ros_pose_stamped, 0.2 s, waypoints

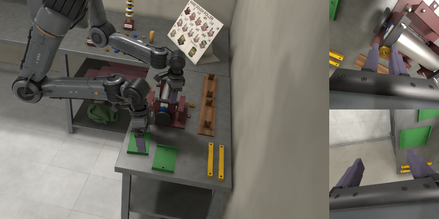R 283 -321 252, 17 -4 -98, 21 98 0, 94. L 441 37 162, 0 0 -100, -15 99 0, 25. Base. Camera 177 -1174 1084, 15 77 -62, 99 -11 10
right_pose: {position: {x: 0.2831, y: -0.3209, z: 0.2518}, orientation: {x: 0.104, y: 0.991, z: -0.009, w: 0.087}}
right_gripper: {position: 0.0940}
left_pose: {position: {x: 0.4411, y: 0.0367, z: 0.1625}, orientation: {x: -0.077, y: 0.997, z: 0.002, w: 0.000}}
left_gripper: {position: 0.0253}
base: {forward: 0.0000, left: 0.0000, turn_left: 0.000}

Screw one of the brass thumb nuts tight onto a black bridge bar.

right_pose: {position: {x: 0.2832, y: -0.3210, z: 0.2527}, orientation: {x: 0.099, y: 0.992, z: -0.009, w: 0.082}}
left_pose: {position: {x: 0.4418, y: 0.0370, z: 0.1630}, orientation: {x: 0.378, y: 0.926, z: 0.002, w: 0.001}}
left_gripper: {position: 0.0200}
base: {forward: 0.0001, left: 0.0002, turn_left: 0.000}
